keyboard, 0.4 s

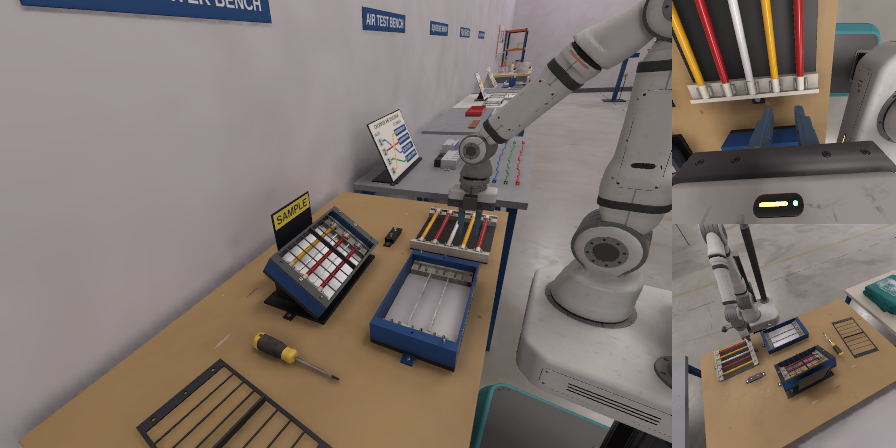R 322 434 745, 0 100 -2, 87 -1 -49, 26. Base. Camera 532, -4 46 89, 100 8 0

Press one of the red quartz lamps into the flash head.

> d60 f2 w70
